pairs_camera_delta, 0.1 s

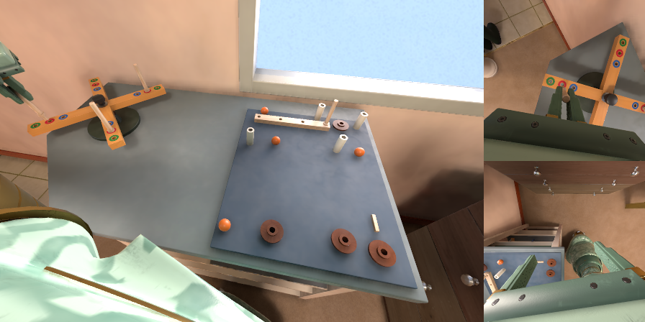R 456 117 133, 0 62 79, 5 79 -61, 110. L -542 -159 468, -17 35 92, 79 -51 34, 10. Base. Head 30 52. Camera 434, 0 -62 -79

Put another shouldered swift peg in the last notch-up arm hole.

R: position x=+0 y=+0 z=+0 | L: position x=-7 y=+0 z=+10 rotation rx=+0.1 ry=-0.1 rz=+0.1 grip=-10 | base forward=+0 left=+0 turn_left=+0.0
